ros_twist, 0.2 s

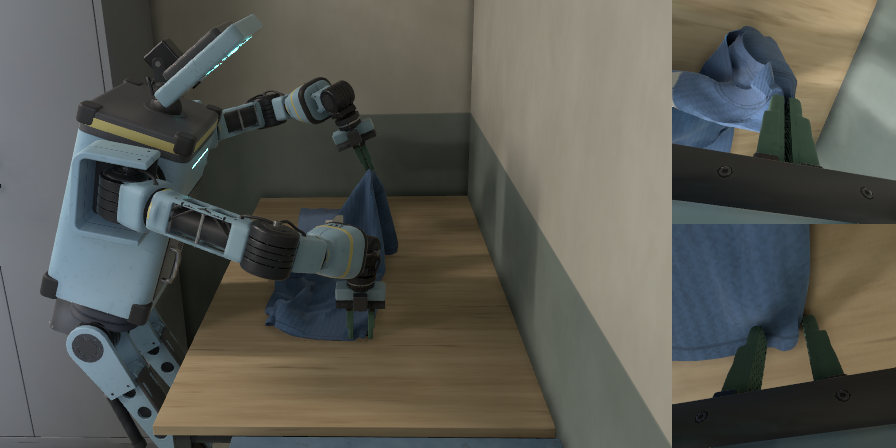R 510 -132 15, -2 0 -100, 100 -2 -2, 33. L 536 314 288, 39 -1 -92, 92 -1 39, 3. Base. Camera 529 -1630 831, -4 94 -34, 100 3 -3

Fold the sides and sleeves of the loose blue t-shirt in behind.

right_twist: {linear: {x: -0.001, y: 0.003, z: 0.001}, angular: {x: 0.01, y: -0.02, z: -0.03}}
right_gripper: {position: 0.027}
left_twist: {linear: {x: 0.000, y: 0.000, z: 0.000}, angular: {x: 0.00, y: 0.00, z: 0.00}}
left_gripper: {position: 0.002}
cmd_vel: {linear: {x: 0.000, y: 0.000}, angular: {z: 0.00}}
